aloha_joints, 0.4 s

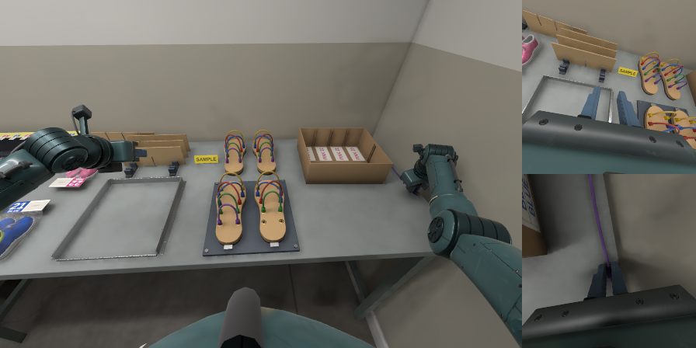R joints 52 26 17 34 -7 -67 147, 593 -593 19, 27 -32 -91, 1 -94 34, 11. L joints 49 60 -46 109 43 -59 -137, 590 307 216, 80 -7 -60, -5 -100 5, 31. Torso joints 444. Base. Camera 113 -5 540, 75 -5 -66, -7 -100 0
[0.859, 1.053, -0.801, 1.897, 0.743, -1.029, -2.385, 0.28, 0.909, 0.457, 0.297, 0.591, -0.122, -1.166, 2.571, 0.10, 0.444, 0.000, 0.000, 0.000]

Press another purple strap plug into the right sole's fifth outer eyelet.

[0.859, 1.055, -0.800, 1.899, 0.745, -1.028, -2.385, 0.28, 0.837, 0.434, 0.317, 0.757, -0.112, -1.290, 2.575, 0.00, 0.444, 0.000, 0.000, 0.000]
